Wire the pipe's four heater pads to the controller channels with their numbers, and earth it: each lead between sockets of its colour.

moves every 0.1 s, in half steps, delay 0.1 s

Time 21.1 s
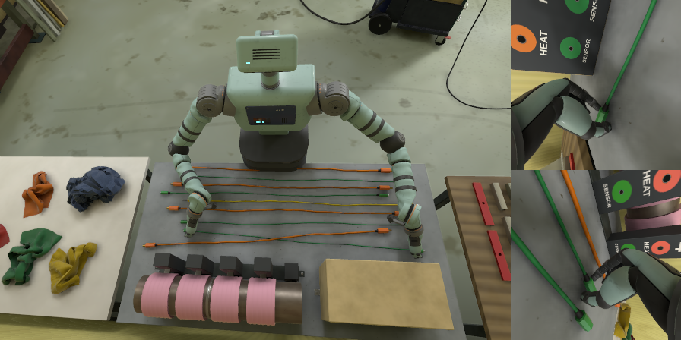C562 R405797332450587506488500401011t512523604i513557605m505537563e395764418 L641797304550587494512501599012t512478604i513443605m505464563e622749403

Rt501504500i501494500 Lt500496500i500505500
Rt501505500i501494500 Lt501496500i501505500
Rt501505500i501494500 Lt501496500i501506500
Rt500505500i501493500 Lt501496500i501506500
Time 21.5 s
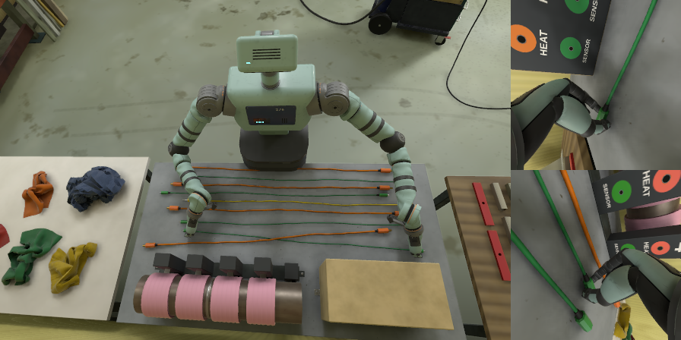C562 R405797332450587505488500401005t513527605i513552606m505537563e395764418 L641797304550587494512501599007t512474604i513447606m505464563e622749403

Rt500502499i501495498 Lt500496500i501507500
R498496502t501506498i502491497m500500498 L500498504t500499500i500504499
R502482502t501510496i502488495m500500497e496494494 L498488506t500495498i501508497m500500499
R510464501500498500500i501491497e495494488 L497476508502502500500t501491497i502511496m500500497
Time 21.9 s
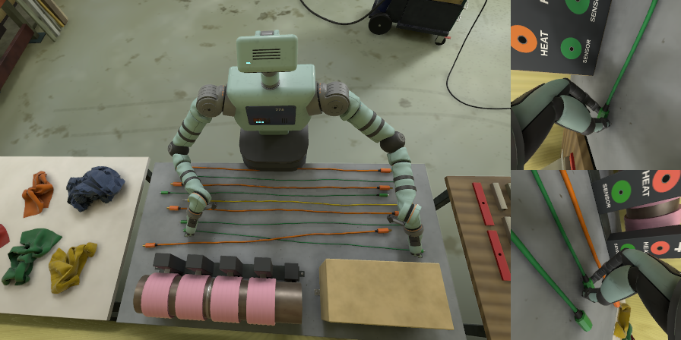C562 R405797332450587506488500401003t513527605i514550606m505537562e395764418 L641797305550587494512501599004t513473605i513450606m505464563e623749403

R520456501502488502500t501507498i501495498m500500497 L495466510504510498500t501491497i501508497
R530458498504478502500t501505499i501496499m500500497 L489464513508520495500t501494499i501504499m500500497
R544460497504472502500 L481460513510528495500m500500497
R554462494504468502500m500500497 L475460514512532495500
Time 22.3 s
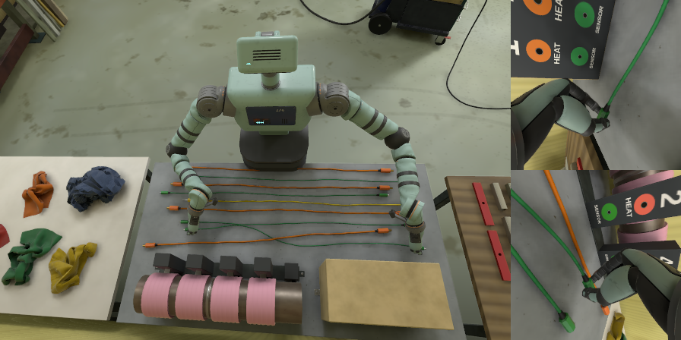C562 R411788331449586501500501400003t513528604i514550606m505537558e394762416 L639791306551586492523496597004t513473605i513451606m505463559e626745405

R562468492506464504500 L469462512514532497500t501494498i501506498m500500497
R566474492506464504500 L463466511514534497500t501493497i501508497
R570478491506464502500 L457472509512536497500t501492497i501509497m500500497
R570482491506462502500 L455476509512534497500t501490497i501509497
